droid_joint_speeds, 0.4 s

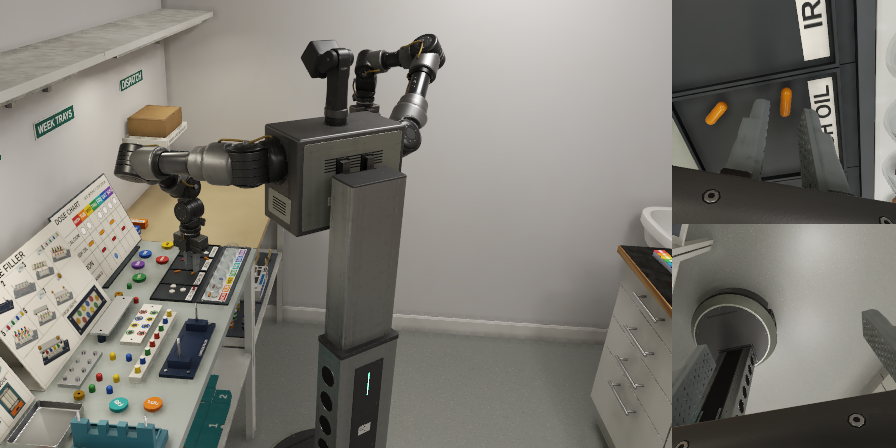R joints -35 136 29 103 -66 32 135, 484 -447 1287, 0 0 -100, 0 -100 0, 110. L joints 82 34 -120 101 -57 -13 -87, 461 266 932, 0 0 -100, -89 -46 0, 23. Torso joints 924. Base. Camera -1284 973 1932, 73 -55 -41, -58 -81 5

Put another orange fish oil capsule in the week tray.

[0.00, 0.00, 0.00, -0.01, 0.00, 0.00, -0.01, 0.00, -0.07, -0.03, -0.01, -0.09, 0.05, -0.02, -0.06, 0.79, 0.000, 0.000, 0.000, 0.000]
